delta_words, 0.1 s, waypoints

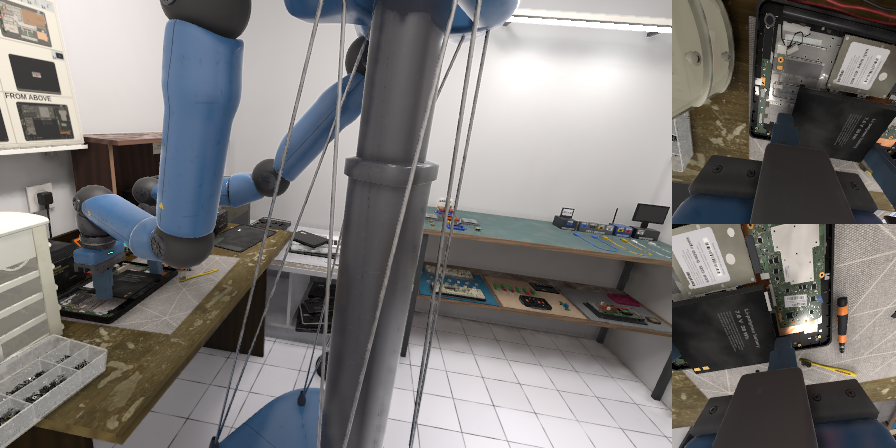R -461 447 864, 1 100 2, 13 -2 99, 0. L -510 446 718, -1 100 -2, 12 2 99, 0. Base. Camera 491, 3 29 96, 100 -10 0

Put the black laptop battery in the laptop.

R left 6 down 9 near 4 tipnear 1 tipleft 1 L down 9 away 6 tipaway 1
